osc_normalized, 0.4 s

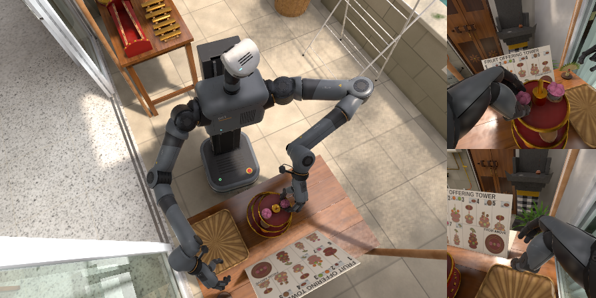R 700 -237 222, -5 57 -82, 100 8 0, 48, tips 17 14 123, 26 79 124, 6 80 124, -13 40 66. L 525 87 302, 11 -47 -88, -98 -20 -1, 29, tips 16 -25 124, 26 -71 125, 6 -70 125, -14 -43 57. Base. Camera 616 -182 1335, -36 8 -93, 28 96 -3

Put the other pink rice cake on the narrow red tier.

[0.000, 0.000, 0.000, 0.000, 0.000, 0.000, 0.00, 0.000, 0.000, 0.000, 0.000, 0.000, 0.000, 0.000, 0.000, 0.000, 0.000, 0.000, 0.000, -0.004, 0.000, -0.028, 0.000, 0.000, 0.000, 0.33, -0.003, 0.049, 0.007, -0.001, -0.027, 0.003, 0.000, -0.025, 0.005, 0.000, 0.000, 0.000, 0.000, 0.000, 0.000]
